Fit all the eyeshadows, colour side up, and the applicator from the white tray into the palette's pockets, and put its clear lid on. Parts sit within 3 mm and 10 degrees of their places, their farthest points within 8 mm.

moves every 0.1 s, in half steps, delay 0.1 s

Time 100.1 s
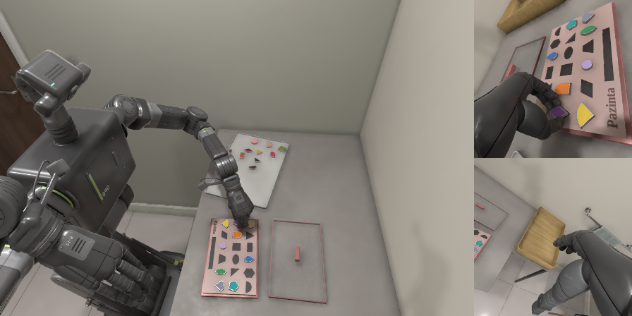C544 R441624315500600500598500481096t515488623i521606624m504606625r487607622l472604602e379630278 L491740421500600499452501588016t515470624i524439626m506439625r489458556l478459551e446692513

Lt500501500i500499500m500499500r500501500
L500500500i500498500m500499500r500501500
Lt500502500i500498500m500498500
Lt500502500i500497500m500497500
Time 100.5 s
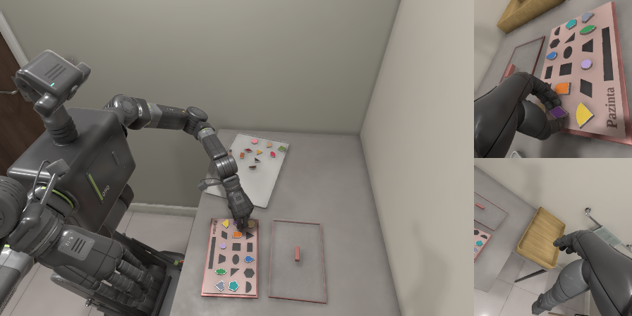C544 R441624315500600500598500481096t515488623i521606624m504606625r487607622l472604602e379630278 L491741420500600499452501588019t515472625i524438626m506438626r490458556l478459551e446692513

Lt500503500i500496500
hold
Lt501503500
Li499498500
Lt501502500
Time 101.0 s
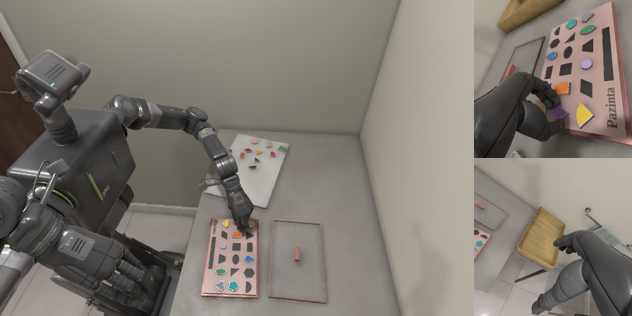C544 R441624315500600500598500481096t515488623i521606624m504606625r487607622l472604602e379630278 L491741420500600499452501588025t515475624i524434626m506435626r490458556l478459551e446692513

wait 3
Li501500500
L500500503
Lt499500499i501501500
L501502501i500501500
Lt499499500
Lt500497500i500501500
hold
L500498503t500499500i500499500m500498499
